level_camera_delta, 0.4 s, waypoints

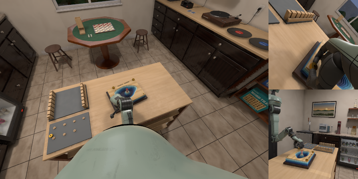R -134 733 375, 3 100 8, -62 -4 79, 8, tips 22 37 128, 24 75 130, 8 53 77, -13 50 68. Base. Camera 796, 0 81 59, 100 0 0

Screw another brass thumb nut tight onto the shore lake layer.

R500500498496560510492t501506498i501492497m500500500r500502499 B500500500
